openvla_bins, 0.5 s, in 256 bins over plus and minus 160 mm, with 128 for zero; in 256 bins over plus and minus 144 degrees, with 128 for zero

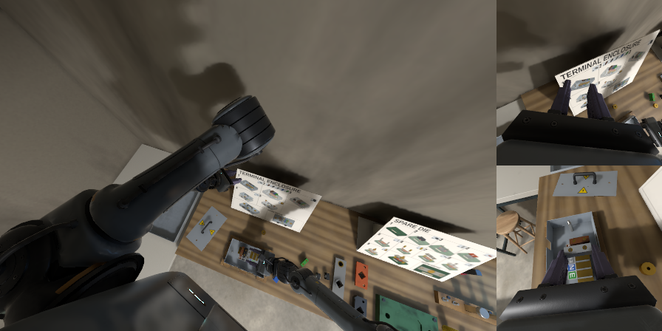R 14 456 838, -69 7 72, 34 -85 41, 45. L -55 51 729, 55 -1 83, 56 74 -36, 32. Base. Camera 1018, 0 -43 -90

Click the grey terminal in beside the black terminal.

127 131 136 128 128 128 96 128 128 128 128 128 128 87 128 128 128
